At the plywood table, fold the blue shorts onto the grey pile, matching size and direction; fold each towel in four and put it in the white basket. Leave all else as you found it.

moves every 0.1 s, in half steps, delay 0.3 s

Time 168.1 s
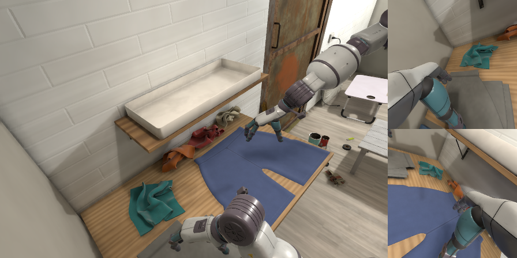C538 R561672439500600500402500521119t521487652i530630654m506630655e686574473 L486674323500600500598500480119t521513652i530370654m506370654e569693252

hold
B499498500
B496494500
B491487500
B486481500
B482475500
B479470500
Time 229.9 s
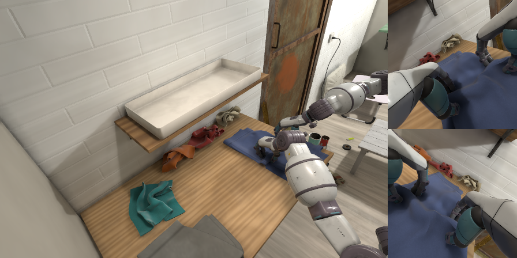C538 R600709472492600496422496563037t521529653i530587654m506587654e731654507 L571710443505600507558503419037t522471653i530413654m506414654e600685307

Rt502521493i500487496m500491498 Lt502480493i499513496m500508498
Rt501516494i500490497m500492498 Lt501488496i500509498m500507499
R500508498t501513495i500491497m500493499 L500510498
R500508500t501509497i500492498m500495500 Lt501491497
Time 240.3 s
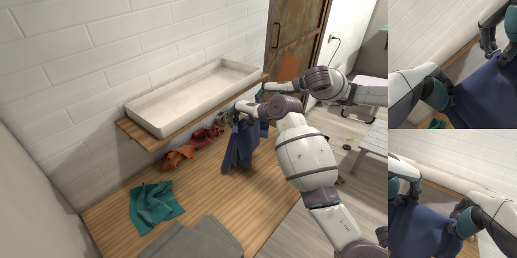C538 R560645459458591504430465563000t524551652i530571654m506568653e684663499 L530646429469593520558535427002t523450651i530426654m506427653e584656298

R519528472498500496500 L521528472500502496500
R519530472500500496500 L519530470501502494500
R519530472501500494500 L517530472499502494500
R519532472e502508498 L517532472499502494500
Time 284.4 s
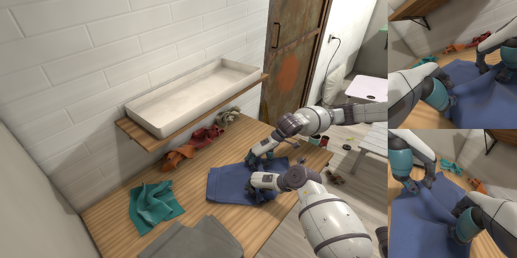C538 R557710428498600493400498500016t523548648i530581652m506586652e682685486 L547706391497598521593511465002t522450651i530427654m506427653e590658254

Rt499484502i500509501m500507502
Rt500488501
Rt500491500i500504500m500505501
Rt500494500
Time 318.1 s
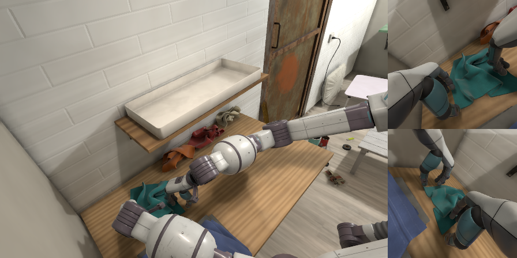C538 R462703380500600500407500537045t521526653i530590655m506591655e577670440 L422703358500600501563501422045t521474653i530409655m506409655e538659289

hold
hold
hold
R498500498 L498502500
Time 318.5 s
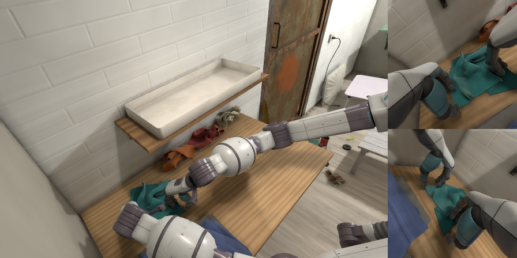C538 R461705380500600500407500537045t521526653i530590655m506591655e577671439 L422705358500600500562500421045t521474653i530409655m506409655e538660290

R498500496 L498500498
hold
hold
hold
R502504500502500502500 L504506502
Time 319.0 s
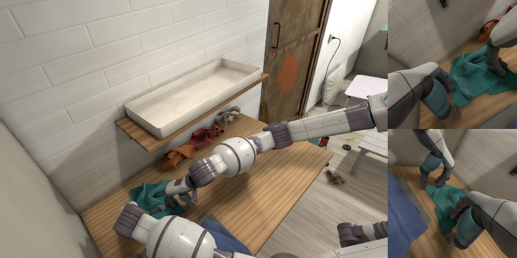C538 R461705380500600500407500537045t521526653i530590655m506591655e577671439 L422705358500600500562500421045t521474653i530409655m506409655e538660290

R502510500502500504500 L506512503502500502500
R502514500501500506500 L508516503504500502500
R500512500501500506500 L506512501506500503500
L504508500
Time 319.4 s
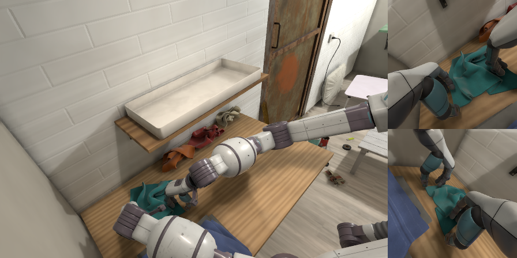C538 R461706380499600501407498537045t521526653i530590655m506591655e577672439 L423706358499600500562501421045t521474653i530409655m506409655e539661289

R500502500
hold
hold
R500502500 L500500500
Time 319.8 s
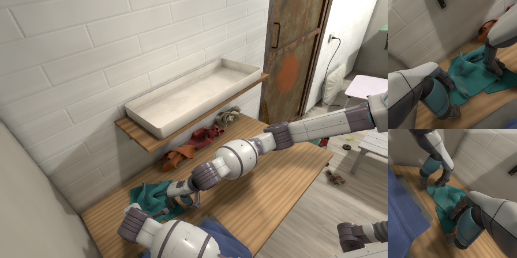C538 R461708380496600501407496537045t521526653i530590655m506591655e578673440 L424708358498600503562504421045t521474653i530409655m506409655e540664288

R500504500 L500504500
R500506500 L500508500
R500508500 L500510500
R500508500 L500508500
R500508500 L500508500
R500508500 L500510500
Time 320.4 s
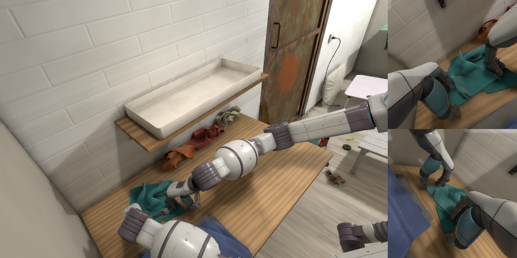C538 R461708380496600501407496537045t521526653i530590655m506591655e578674440 L424709358498600503562504421045t521474653i530409655m506409655e540664288

R500510500 L500512502
Lt501501500
L498512500
Rt500499501 L498512500i500501499
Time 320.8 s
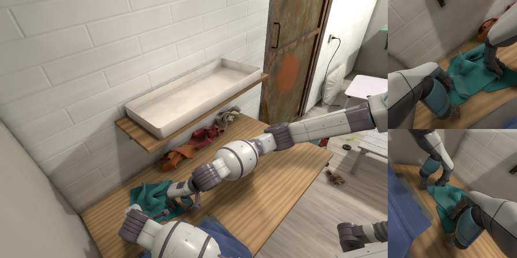C538 R461709380496600501407495537045t521526653i530590655m506591655e579674439 L424710358498600503562504421045t521474653i530409655m506409655e540664288

Lm500500499
hold
Rt500498500m500499499
hold
hold
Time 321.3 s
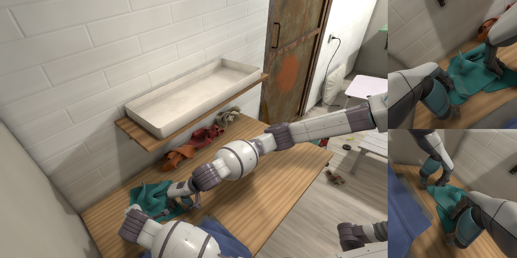C538 R461709380496600501407496537044t521526653i530591655m506591655e579674439 L424710358498600503562503421044t521474653i530410654m506409654e540664289

Lt502501501i500499501m501501501
Rt500498501 L500512502500500500500
R498512500t500497501 L500512502498500500500
R498512500500500498500 Lt502502500
R500512500t500500501i500499500m500500501 Lt501500500i500502500m500502500
Rt500501500m500501501 L500512500t501496500i500503500
R502510500t501506499i500495499m500499500 L502512498t501491499i500506499m499503499
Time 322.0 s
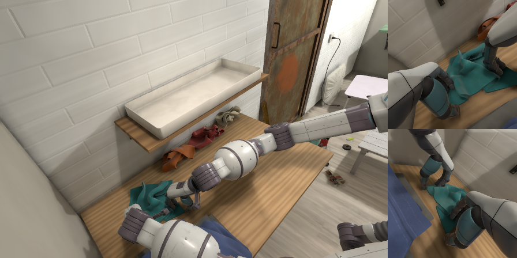C538 R461709380496600501407496537044t521526653i530591655m506590654e579674439 L424710358498600502562502421044t521474653i530409655m506410655e540664289

R504510498t501516497i500489498m500495499 L502512496t502481496i500512497m499505498
R504510498t502525493i500483496m500491497 L502512496t503472492i500517495m500509497
R504510498t503531490i500481495m500489497 L502512496t503472491i500518495m500510497
R504508498t502523492i500484496m500490498 L503508494t502481494i500514497m500508499
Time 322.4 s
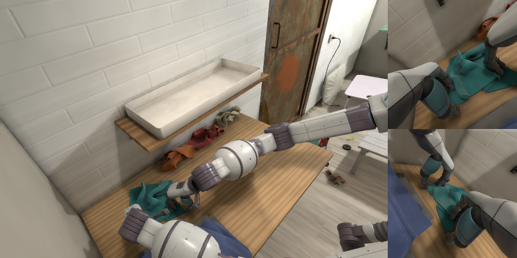C538 R461709379497600501407497537040t521529653i530588654m506590654e578674439 L424710358498600502562502421038t521471653i530413654m506412654e540664289

R506508499t501512496m500493499 L503508494t501489497m500505500
R506508499t501506499i499491498m500495500 L503510494t502490497i499511497m500504500
R504508498m500496500 L505510494t502491497i499510497m500504500
R504508498t500501501i499494499m500497501 L505512492t501494498i499509498
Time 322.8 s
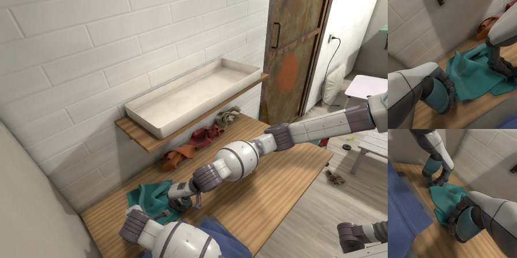C538 R462710379496600501407496537000t523558645i530570651m506577651e579675440 L424711358498600502562503421002t522447648i530427652m506424651e541665287

R504510498t501500501i500495499 Lt501495499
R506512499t501501501i500494499m500498501 L503514494t501493499m500503500
R506512499 L503514494t502490497i500511497m500504500
R506512497t501503500i500493498m500497500 L503514492t502488496i500513496m500505499
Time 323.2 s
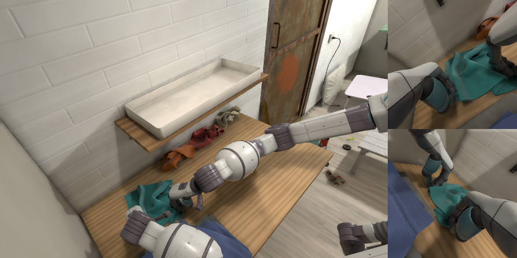C538 R463710379496600501407496537000t522557647i529570652m506574652e579675440 L425711357498600502562503421001t522447648i529427652m506426652e541666286

R504512496t501508497i500490496m500496499 L503516492t503483493i500517494m501507498
R504512496t502510496i500488496m501495499 L503516492t503482493i500518494m501507498
R504512498t503516493i499484494m501494498 L503514494t503481492
R504510498t503516493 L505514494t503480491i500519493m500507497
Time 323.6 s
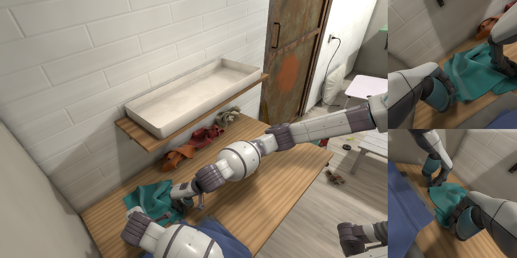C538 R464710378496600501407496537000t522557648i530570653m506572652e580676440 L426711356498600503562503421000t522447649i529427653m506428652e542667285

R504512496t503517493i499483494m500494498 L505516492t503479491i499520493m500508497
R504512496i500482493 L503514492i499520492
R504510498m500494498 Lt503478490
Rt504518492i500481492m500493498 Lt503477490i500521492m501507497
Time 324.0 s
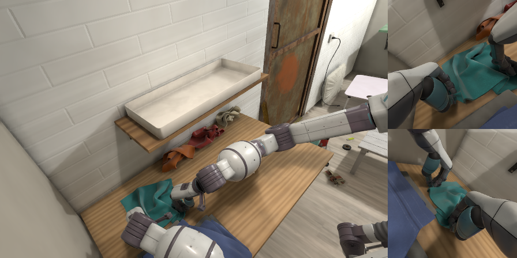C538 R465710378496600501407496537000t522558648i529570653m506570652e580676440 L426710355498600503562504422000t523447650i530428654m506430652e542667284

L500516496
Rt503519491i498481492
Rt503519491m501495497 L502514496498500498500m500508497
Ri498480492 Lt502476489
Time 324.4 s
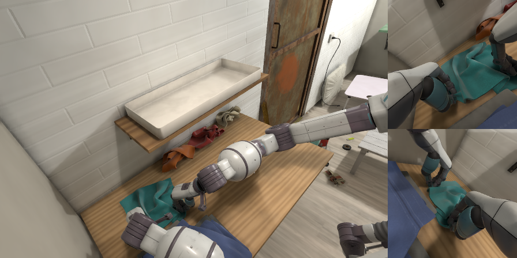C538 R466710378496600501407496537000t522558649i531569653m506567652e581676441 L427710355498600503562503421000t523447650i531428654m506431653e542667283

L500514498i497521491
Rm500495498 Li497522491
hold
hold
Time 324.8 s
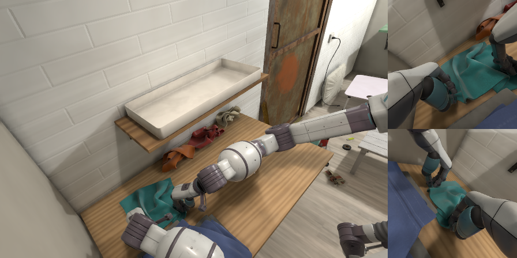C538 R466710378496600501407496537000t521558649i529569654m506566651e580676441 L427710355498600503562503422000t524447650i532428654m506432652e542668283

R500502500t504520490 L498506498500498500500m501506497
R502494502502500500500m501495498 L498496498
R502486502 L500488498500498500500t504475489
R504478502 L502480500500498502500
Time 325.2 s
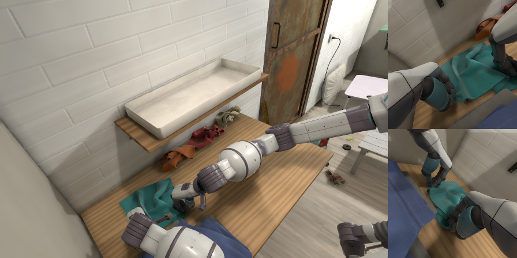C538 R466709378496600501407496537000t521558649i529569654m506566652e580676441 L427710355498600503562503422000t522447650i528428654m506433652e542667283

R504474502500500502500i500479491 L502476500502496502500
R504476502 L502476502i501523491m500507497
R502478502502500502500 L502478500502498502500
R502480502t504521490 L502480502502498502500
